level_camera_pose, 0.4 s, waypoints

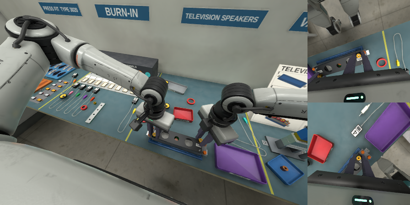R 205 440 180, 0 100 0, 21 0 -98, 23. L 3 440 207, 0 100 0, -87 0 50, 23. Base. Camera 498, 0 74 67, 100 0 0
R551610295500600500521500402023 L501610302500600500413500550023 B500500500

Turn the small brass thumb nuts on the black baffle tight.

R551610295500600500579500439023 L501610302500600500407500463023
